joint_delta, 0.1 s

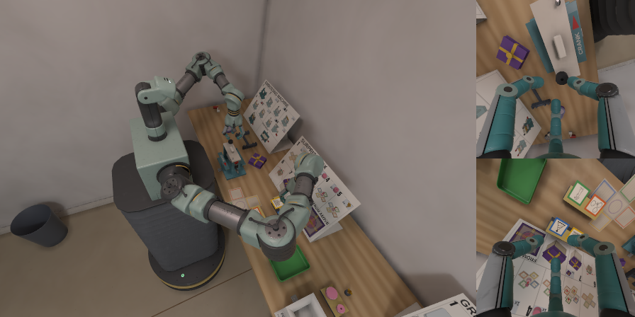R joints 118 58 -112 105 -110 108 100, 462 -339 221, 0 0 -100, 0 100 0, 44, tips 0 -30 146, 26 15 147, -26 15 147. L joints 115 37 -107 124 -103 93 -116, 395 148 195, 1 0 -100, -99 -16 -1, 43, tips 0 30 146, 25 -16 147, -26 -14 147. Torso joints 387. Base. Camera 40 -667 1008, 29 60 -75, 92 -39 4

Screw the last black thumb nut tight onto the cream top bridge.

R500500500499500500499501t500501500i500500500m500500500 L480478519444489527776501t500500500i500500500m500500500 B500500500
